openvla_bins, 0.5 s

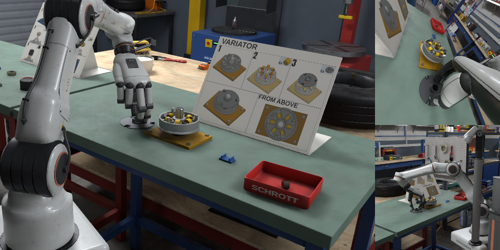R -160 -34 1433, -6 93 36, 43 35 -83, 40, tips 22 35 177, 33 97 178, 9 97 178, -14 57 93, -30 55 85. Base. Camera 1376, 6 -93 -36

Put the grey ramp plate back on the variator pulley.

128 132 130 128 128 128 58 128 132 128 128 125 128 128 124 128 128 128 128 128 128 128 128 128 128
